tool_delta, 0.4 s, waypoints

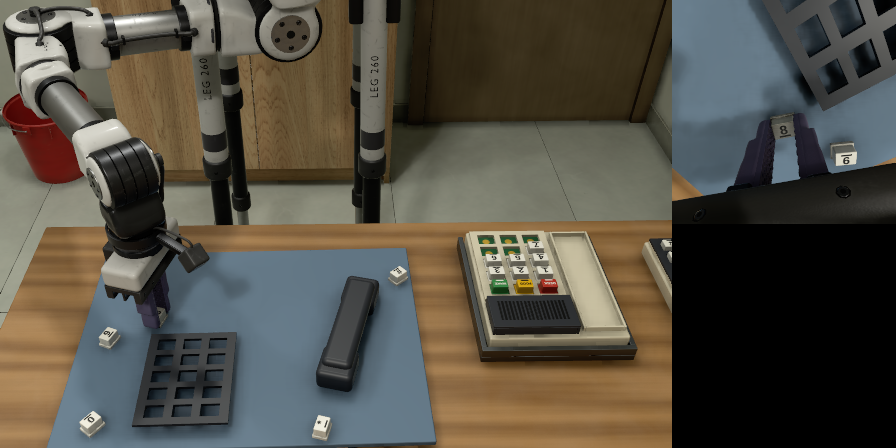R -238 697 659, 0 100 1, -28 0 -96, 19. Base. Camera 725, 0 64 77, 100 0 0

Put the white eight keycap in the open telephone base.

R503499487500500500496 B500500500
